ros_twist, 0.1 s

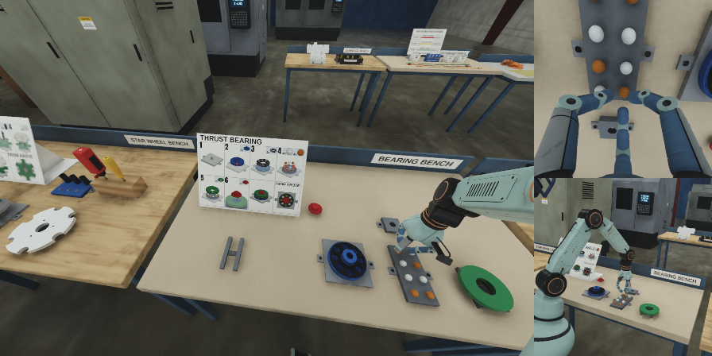R 447 -106 53, 0 0 -100, 27 96 0, 22, tips 0 -23 145, 14 8 145, -15 9 145. Base. Camera 52 236 632, 67 22 -70, 31 -95 0

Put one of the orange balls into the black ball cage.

twist: {linear: {x: -0.006, y: 0.002, z: -0.064}, angular: {x: 0.00, y: 0.00, z: 0.00}}
gripper: {position: 0.008}
thumb: {thumb_x: 0.000, thumb_y: -0.029, thumb_z: 0.007}
index: {index_x: 0.025, index_y: 0.014, index_z: 0.011}
middle: {middle_x: -0.022, middle_y: 0.015, middle_z: 0.011}
cmd_vel: {linear: {x: 0.000, y: 0.000}, angular: {z: 0.00}}
